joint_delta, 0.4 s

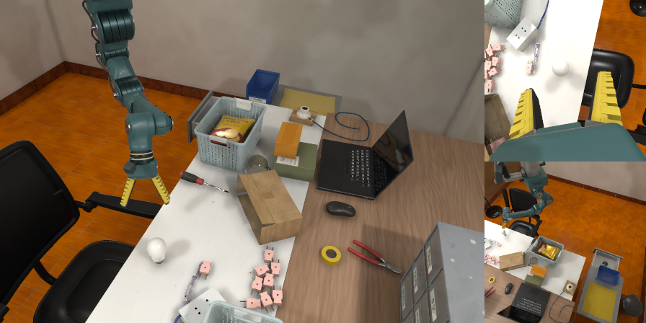R joints -6 -36 77 64 -11 -79 -156, 435 -60 642, 46 -15 -88, -31 -95 0, 92. Torso joints 367. Base. Camera 1181 -147 1439, -67 36 -66, 44 90 4

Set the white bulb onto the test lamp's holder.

R538799418242575384462500
